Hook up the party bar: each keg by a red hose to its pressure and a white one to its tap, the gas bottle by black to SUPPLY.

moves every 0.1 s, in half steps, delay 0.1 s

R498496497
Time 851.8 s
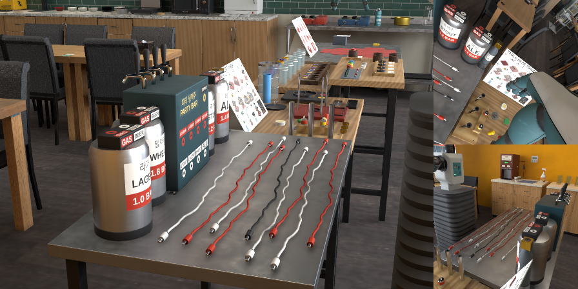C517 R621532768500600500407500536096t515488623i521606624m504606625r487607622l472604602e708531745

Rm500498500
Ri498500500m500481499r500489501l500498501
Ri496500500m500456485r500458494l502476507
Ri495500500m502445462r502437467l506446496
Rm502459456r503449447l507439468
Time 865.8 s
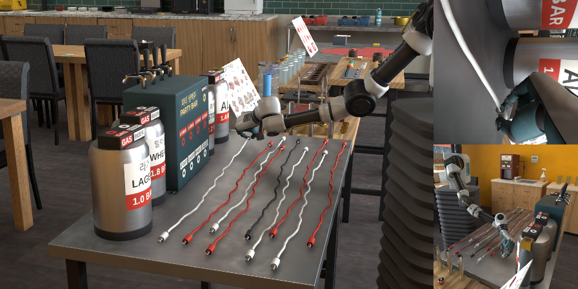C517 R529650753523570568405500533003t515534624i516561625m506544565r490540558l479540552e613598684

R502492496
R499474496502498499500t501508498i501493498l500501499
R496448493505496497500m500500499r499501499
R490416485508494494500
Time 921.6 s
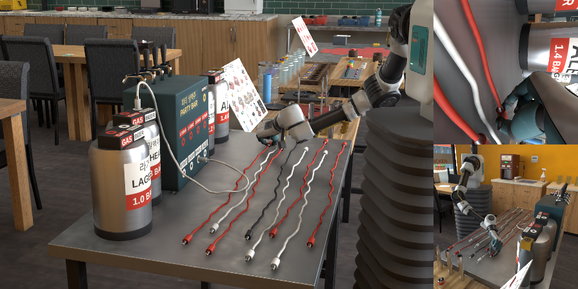C517 R548656748524570568406499534002t515535624i516561625m506543572r490540563l479539556e630592682

R501482497m500500497
R499470498t502513496i502486495m500500497r500500497l500500498
R499464498t501508498i501490497m500500497l500500498
R501474497t501506499i501492498m500500497r500501497l500500498
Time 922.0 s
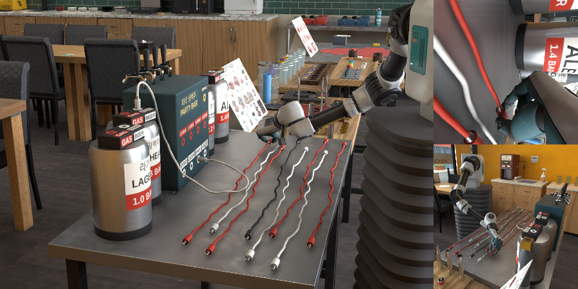C517 R548651748524570568406499534002t515535624i516561626m506544568r490540560l479540553e632588685

Rt501507498m500500497l500501498
hold
Rm500501498r500501499
hold
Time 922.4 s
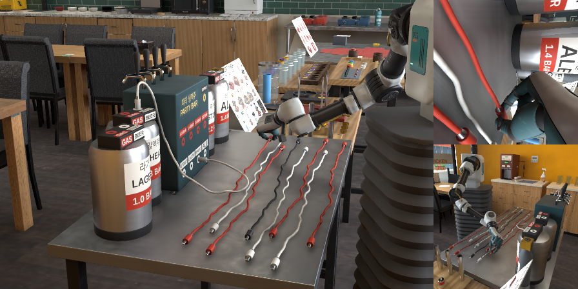C517 R548650748524570568406499534003t515534624i516560626m507544564r490542557l479541552e632587686

hold
R498474497502500496500t502509498i501491497r499501499l500501500
R492448496506500491500m500500499
R482418488512496482500t501510497i501490497
R474398479518494473500t501509497i501492497r500501499
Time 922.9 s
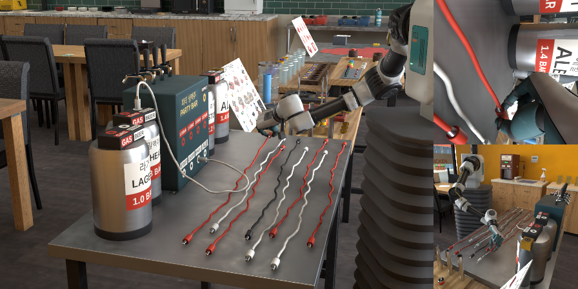C517 R547643748527566570406503533004t515534625i516560626m507545564r490542557l478542551e631583690

R468386474519492471500t501510497i501491497
R466382467514490471500t501512496i501488496l500500499
R465384463511488473500t501514495i502486495
R464386457509484474500t502516495i503485495
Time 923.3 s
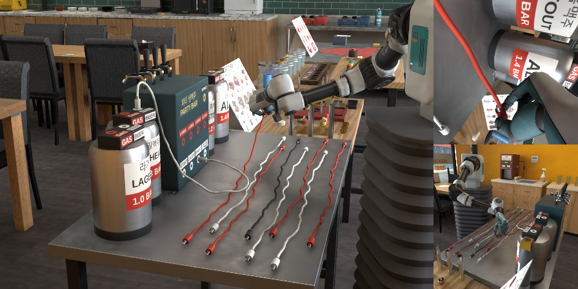C517 R541619742533551579406519528003t515534624i515560625m507545563r490543556l478542551e625575694

R464388450508480476500t501513496i502486495
R463394441502476477500t501508498i501491497m500501499
R456404428497470481500
R453418416493462486500
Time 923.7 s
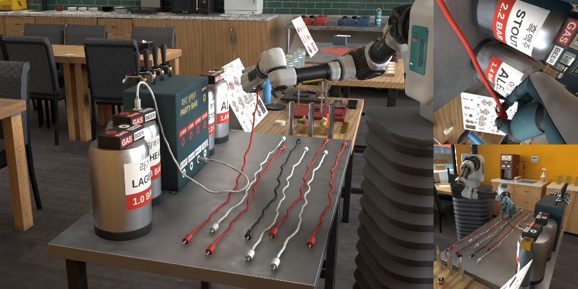C517 R532596731528543586407534513004t515534624i515560625m507545563r490543556l478542551e618571696

R452436407489454488500
R450452401486450490500t501510497i502490497
R451476398483448492500t501512496i502488496
R451494398482448495500t501514495i502486495
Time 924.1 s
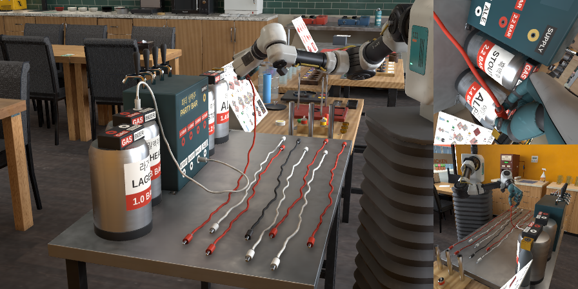C517 R521584711501549587412541478004t515534624i516560625m507546562r490543556l478542551e611575693

R454510403482448495500t501515495i502485495
R456524402481446496500t501517494i503483494
R458538405478448496500t502519494i503481493
R457552408476448497500
